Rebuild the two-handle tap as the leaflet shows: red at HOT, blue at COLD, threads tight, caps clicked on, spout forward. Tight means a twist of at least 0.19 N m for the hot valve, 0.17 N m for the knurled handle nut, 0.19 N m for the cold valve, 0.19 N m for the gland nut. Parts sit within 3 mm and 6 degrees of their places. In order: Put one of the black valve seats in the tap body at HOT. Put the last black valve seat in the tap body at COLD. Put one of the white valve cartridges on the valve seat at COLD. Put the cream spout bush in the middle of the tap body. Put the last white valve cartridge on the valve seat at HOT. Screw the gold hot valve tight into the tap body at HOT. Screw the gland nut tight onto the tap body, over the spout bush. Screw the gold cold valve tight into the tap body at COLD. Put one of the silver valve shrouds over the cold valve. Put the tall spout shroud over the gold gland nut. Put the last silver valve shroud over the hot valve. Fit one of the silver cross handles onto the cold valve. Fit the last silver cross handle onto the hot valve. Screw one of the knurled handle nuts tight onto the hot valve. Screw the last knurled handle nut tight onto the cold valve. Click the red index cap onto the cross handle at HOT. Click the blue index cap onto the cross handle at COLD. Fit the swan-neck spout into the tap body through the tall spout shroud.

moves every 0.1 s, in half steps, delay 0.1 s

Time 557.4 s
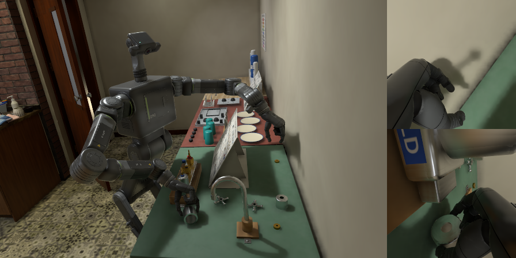C521 R475678474512576437598500519034t515513624i515580626m506543574r490540566l478539560e397602449 L580635533500600499416500554021t515478624i515428625m506457575r490460566l479461560e545589626

Rt500508499i501492499m500500499r500500499l501500499
Rt501517498i502484498m500500497r500500497l501500497
Rt501524496i502478495
Rm500500497r500500497l501500497
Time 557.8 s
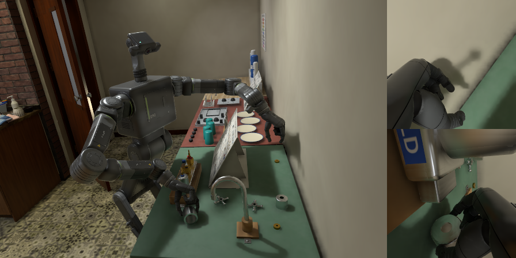C521 R475678474512576437598500519032t515514624i516578625m506543572r490540564l479539558e397602449 L579635533500600499416500554021t515478624i515428625m506457575r490460566l479461560e545589626

Rt501525496i502476495m500500497r500500497l501501497
Rm500500497r500500497
Rt501525495m500500497r500500497l500500498
Ri503477495m500500497r500500497l500500498
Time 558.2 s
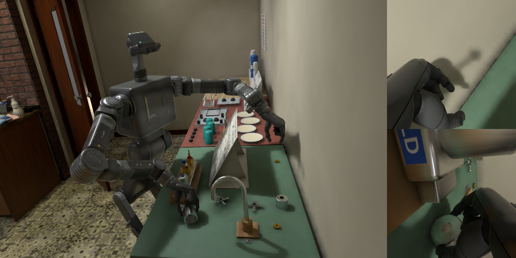C521 R475678474512576437598500519031t515514624i515577625m506543568r490540561l479540554e397602449 L579635533500600499416500554021t515478624i515428625m506457575r490460566l479461560e545589626

R500490500503500500500
R500482500507500501500m500500497r500501498l500501498
R500480497516500503500
R498482496526500506500
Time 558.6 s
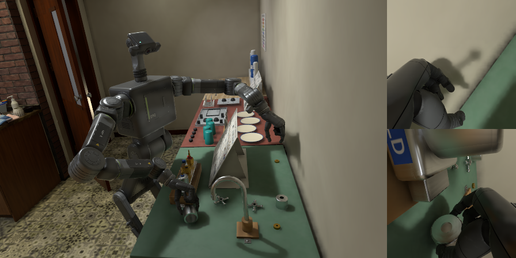C521 R475676474512579440598500520031t515515624i515578625m506543565r491540558l479540552e396601449 L580635533500600499416500554021t515478624i515428625m506457575r490460566l479461560e545589626

R499482494538500507500m500501499r499501499l500501499
R501480493546500509500
R501480493551500510500
R501482493552500512500m500501499r500501499l500501500e487446494
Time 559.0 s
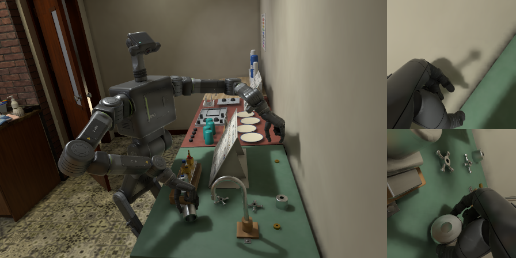C521 R475673473506595469598500520031t515515624i515578625m506544563r490541557l478541551e388590447 L579635533500600499416500554021t515478624i515428625m506457575r490460566l479461560e545589626

R501486493548500511500
R502488494546500509500
R500492497539500509500e528448494
R501492496529502505500e535450495
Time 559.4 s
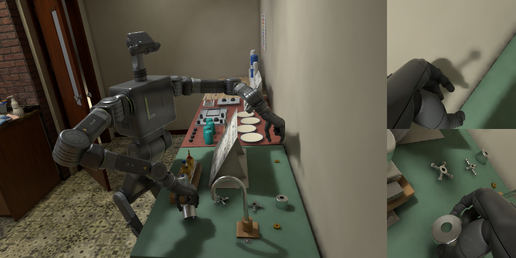C521 R475672473500600499598500520032t515515624i515578625m506545563r490542556l478542551e388582446 L579635533500600499416500554021t515478624i515428625m506457575r490460566l479461560e545588626

R498494499522500505500e530462498 Le500502500
R500496497519502505500
R501498496519502505500
R500500497528500507500
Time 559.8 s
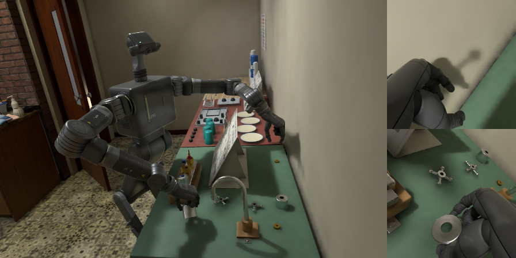C521 R475671472497599514598500519032t515515624i515578625m506545563r490542556l478542551e394574446 L579635533500600500416500554021t515478624i515428625m506457575r490460566l479461560e545589626

R498500496541500510500
R498502493548500511500
R501504493551500510500
R503506497552500509500
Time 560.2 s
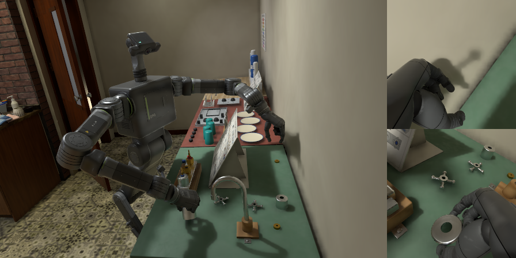C521 R475672472490588547598501520032t515515624i515578625m506545563r490542556l478542551e392588447 L579635533500600499416500554021t515478624i515428625m506457575r490460566l479461560e545589626

R503508497552500509500e528564510
R503510497545500508500e526566513
R500510497535500508500e523556513
R499504502522500505500t503524495r500501500e515536510
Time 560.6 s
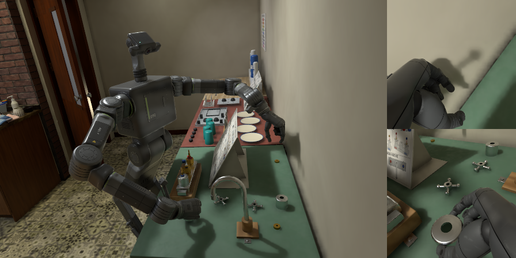C521 R475673472485568572598500520032t515515624i515578625m506545563r490542556l478542551e397600449 L579636533500600500416500554021t515478624i515428625m506457575r490460566l479461560e545589626

R499500502
hold
hold
hold
R500500503
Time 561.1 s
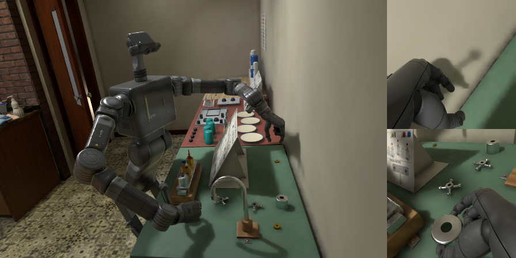C521 R475673472485565575598500520032t516515624i515578625m506545563r490543556l478542551e398602449 L579635533500600499416500554021t515478624i515428625m506457575r490460566l479461560e545589626

R499504502
R499506502
R499506502e498516506
R499506502e498520506
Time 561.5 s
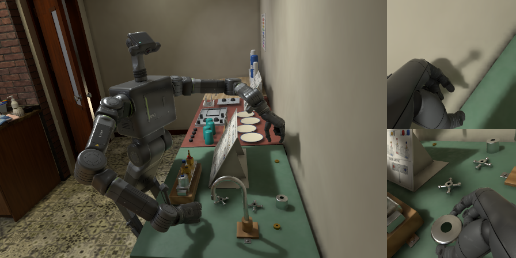C521 R475675472485565575598500520032t516515624i515578625m506545563r490543556l478542551e398603450 L579635533500600499416500554021t515478624i515428625m506457575r490460566l479461560e545589626

R499508502e498516506
R499496502e501494498
hold
hold
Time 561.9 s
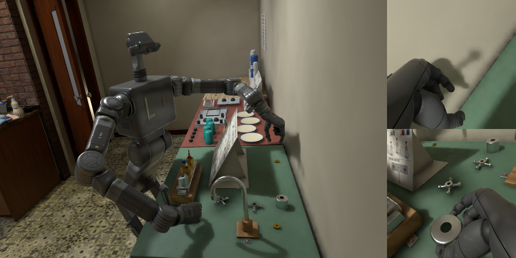C521 R475675472485565575598500520032t516514624i516577625m506545563r490543556l478542551e397604450 L579635533500600499416500554021t515478624i515428625m506457575r490460566l479461560e545589626

hold
hold
hold
R497498503t501512499i501488499
Rt501500500i500499500
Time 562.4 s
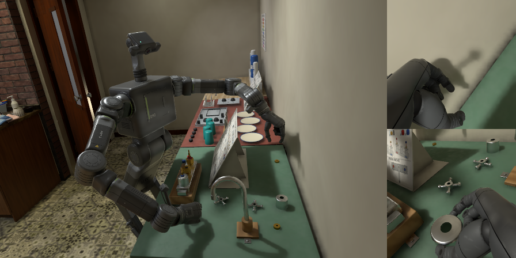C521 R475675472485565575598500520032t516514624i516577625m506545563r490543556l478542551e397604450 L579635533500600499416500554021t515478624i515428625m506457575r490460566l479461560e545589626

Rt500499500i500501500
Rt500499500i500501500
Rt500499500i500502500
Rt500498500i500502500
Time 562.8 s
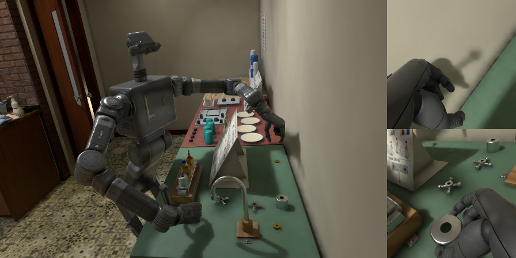C521 R475675472485565575598500520036t516512624i515579625m506545563r490543556l478542551e397604450 L579635533500600499416500554021t515478624i515428625m506457575r490460566l479461560e545589626

Rt500492500i500508500m500499504r500499502l501498502
Rt499493500m500498507r500497504l500499503
Rt499496500m500498507r500498506l501498506
Rm500500506r500499503l500499504
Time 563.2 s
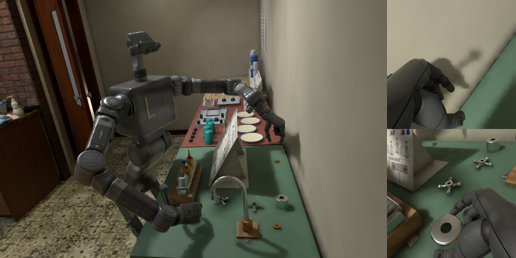C521 R475675472485565575598500520044t516506625i515586625m506544566r490541558l478541553e397604450 L579635533500600499416500554021t515478624i515428625m506457575r490460566l479461560e545589626

R500496503491500498500m500500505r500500502
R499494504474500494500r500500502l500500502e470484496
R497490507458500492500m500500502
R495490509452500489500r500500502
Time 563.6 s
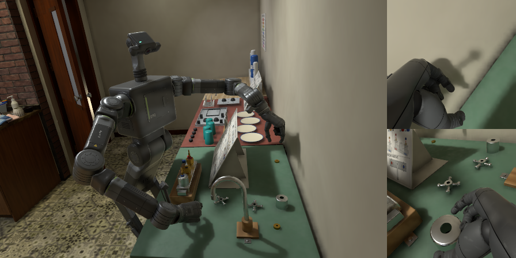C521 R475675472486571569598500520045t515505624i515588625m506543573r490540563l478540557e395603450 L580635533500600499416500554021t515478624i515428625m506457575r490460566l479461560e545589626

R498490509452500489500r500500502l500500501
R498494509454500491500r500500502
R498494509454500491500
R498494509456500490500l501499501
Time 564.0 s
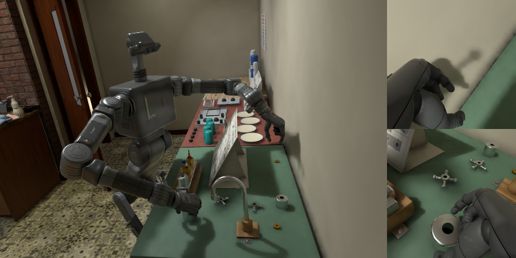C521 R475674472491591541598501520045t515505624i515588625m506543574r490540565l478540559e388595448 L579635533500600499416500554021t515478624i515428625m506457575r490460566l479461560e545589626

R500494510459500490500
R498496509461500491500
R497496510464500491500
R498496506474500494500
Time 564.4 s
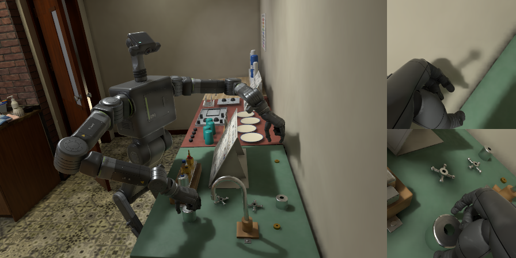C521 R475674473498600509598500519045t515505624i515588625m506543574r490540566l479539560e385589448 L579635533500600499416500554021t515478624i515428625m506457575r490460566l479461560e545589626

hold
R501498498496500499500
hold
hold
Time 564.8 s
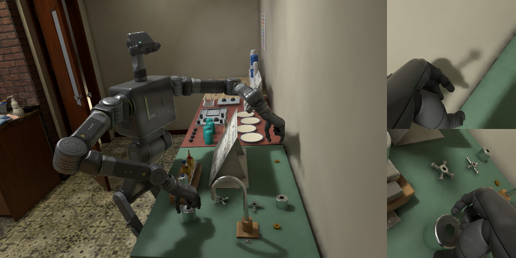C521 R475674473500600500598500519045t515505624i515588625m506543574r490540566l479539560e385590448 L579635533500600499416500554021t515478624i515428625m506457575r490460566l479461560e545589626

R497500500
R494502501t500502500i500497500
Rt500504500i500495500
Rt500504500i500495500
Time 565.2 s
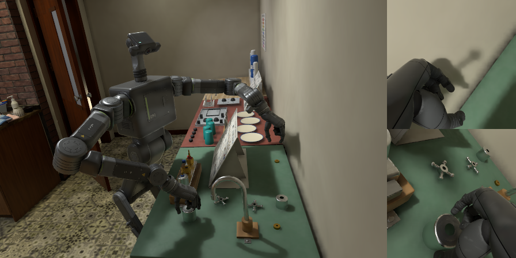C521 R475674473500600500598500519044t515506624i515586625m506543574r490540566l479539560e385590448 L579635533500600499416500554021t515478624i515428625m506457575r490460566l479461560e545589626

Rt500504500i500495500
Rt500504500i500495500
Rt500504500i500495500
Rt500504500i500495500
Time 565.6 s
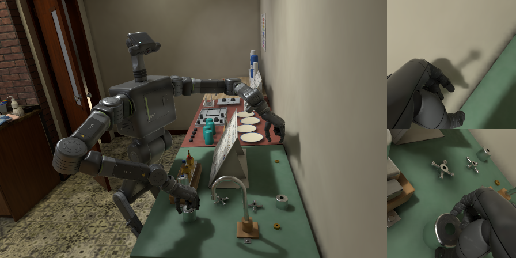C521 R475674473500600500598500519035t515511624i515579625m506543574r490540566l479539560e385590448 L579635533500600499416500554021t515478624i515428625m506457575r490460566l479461560e545589626

Rt500504500i499500500
Rt500506500i500494500l500501499
Rt501513499i501486498m500500497r500500497l500500498
Rt501519497i502479496l501500497
Rt501519497m500500497r500500497l501500497
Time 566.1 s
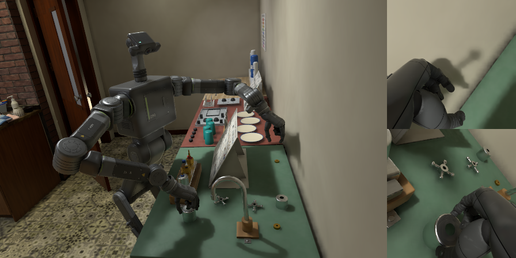C521 R475674473500600500598500519033t515513625i515578626m506543573r490540565l479539559e385590448 L579635533500600499416500554021t515478624i515428625m506457575r490460566l479461560e545589626

Rt501522496i502478495m500500497r500500497
Rm500500497r500500497l500500498
Rm500500497r500500497l500500498
R500492503m500500497r500500497l500500498
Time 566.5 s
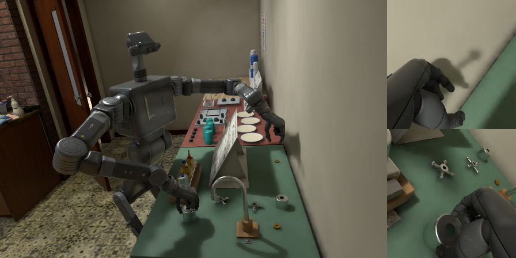C521 R475674473500600500598500519031t515514624i514577625m506543569r490540561l479539555e385590448 L579635533500600499416500554021t515478624i515428625m506457575r490460566l479461560e545589626

R503468505500498500500
R508438509500492500500m500500497r500501498l500501498
R518418522500482500500
R529416537500472500500
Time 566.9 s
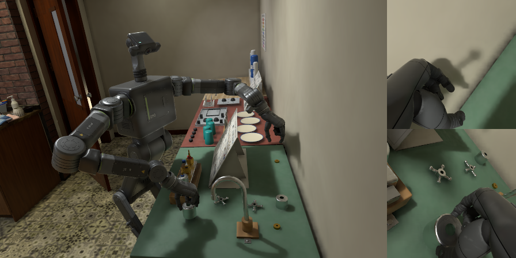C521 R476666474500600500597500523031t515514624i514577625m506544565r491541558l479540553e384586447 L579635533500600499416500554021t515478624i515428625m506457575r490460566l479461560e545589626

R532422552500462500500t500521497m500501498r499501499l500501499
R531432561500458500500
R522442572500456500500
R514452578502456501500i504479496r500501499l500501499
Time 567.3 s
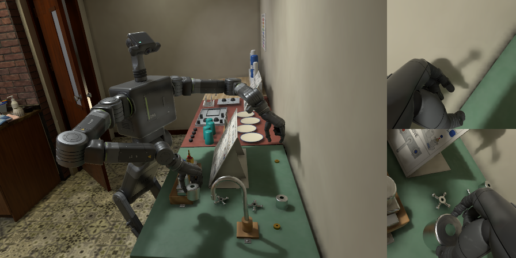C521 R482653483500600500589500545032t515513624i514577625m506544563r490541557l478541552e390583446 L580635533500600499416500554021t515478624i515428625m506457575r490460566l479461560e545589626

R503460585502456501500
R495466589500456500500
R485472591500458500500
R478478593500458500500e550494502
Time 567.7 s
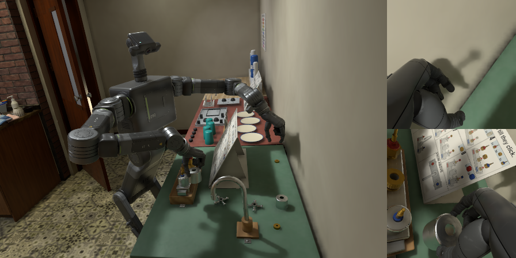C521 R483644500500600500570500571032t514514624i516577625m506544563r490542556l478542551e401581446 L580635533500600499416500554021t515478624i515428625m506457575r490460566l479461560e545589626

R471484593500460500500e555490506
R467490592502464501500
R464500592503466500500
R464510586503470500500t503521496m500501500r500501499
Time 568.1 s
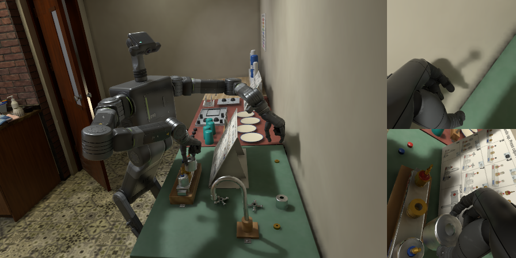C521 R478641519500600499547501588032t514514624i516577625m506544563r490542556l478542551e412580447 L580635533500600499416500554021t515478624i515428625m506457575r490460566l479461560e545589626

R471522561500480500500
R481530536500488500500
R489522514
hold
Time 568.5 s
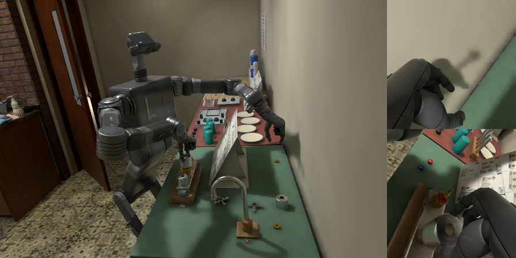C521 R473645533500600500532500595032t515514624i516577625m506545563r490543555l478542551e422584449 L580635534500600499416500554021t515478624i515428625m506457575r490460566l479461560e545589626

hold
hold
R501500498
R504506498
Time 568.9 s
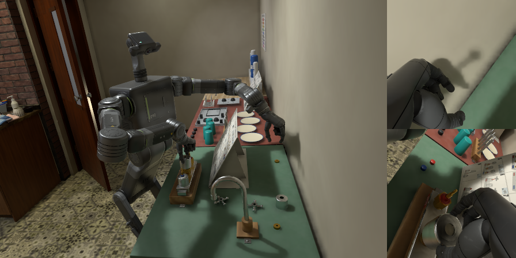C521 R473647533500600500531500595032t515514624i516577625m506545563r490543555l478542551e422584449 L580635533500600499416500554021t515478624i515428625m506457575r490460566l479461560e545589626

R503520500
R499532502
R497538500e505514504
R497534500
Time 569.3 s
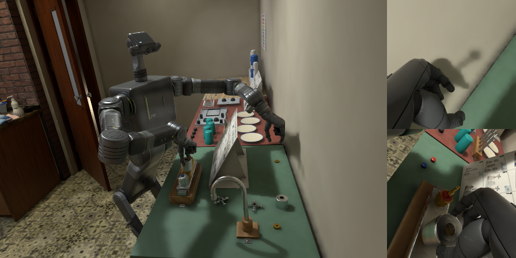C521 R473651533500600500531500595032t515514624i516577625m506545563r490543555l478542551e422587449 L580635534500600499416500554021t515478624i515428625m506457575r490460566l479461560e545589626

R497520500
hold
hold
hold
